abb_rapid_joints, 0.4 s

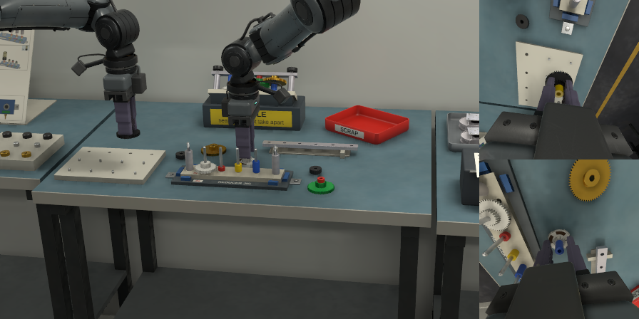R joints 26 0 -45 48 -40 -61 -12, 438 -27 34, 0 0 -100, 100 0 0, 28. L joints 11 28 -32 90 -79 -60 19, 355 207 109, 0 0 -100, -100 0 0, 18. Torso joints 685. Base. Camera -1122 -388 693, 89 22 -39, 22 -98 -4
T_ROB_R: MoveAbsJ [26.0,0.4,-44.7,48.2,-40.2,-60.8,-12.0], vmax, fine, tool0;
T_ROB_R: g_MoveTo 28.1;
T_ROB_L: MoveAbsJ [10.8,27.8,-32.4,89.7,-79.2,-60.4,19.1], vmax, fine, tool0;
T_ROB_L: g_MoveTo 17.8;
Set_torso [684.7];
Set_base [0.0,0.0,0.0];

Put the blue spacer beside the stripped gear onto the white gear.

T_ROB_R: MoveAbsJ [26.3,0.1,-44.8,47.7,-40.2,-61.1,-12.0], vmax, fine, tool0;
T_ROB_R: g_MoveTo 7.1;
T_ROB_L: g_MoveTo 0.1;
Set_base [-0.1,0.1,0.0];
